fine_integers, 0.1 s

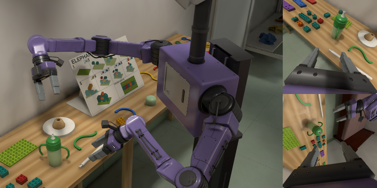R 597 -184 295, 0 69 -72, -58 59 56, 74. L 473 -10 104, 68 -36 -64, -45 -89 3, 71. Base. Camera 842 1148 1120, -37 -77 -52, -91 41 4
59740,-18403,29513,-8252,25963,10396,7416,47270,-1035,10390,25976,-6008,11993,7080,0,0,0

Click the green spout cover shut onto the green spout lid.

59490,-18685,29679,-8245,25923,10391,7416,47063,-1234,10516,25978,-6023,12036,7080,-1914,62,-682
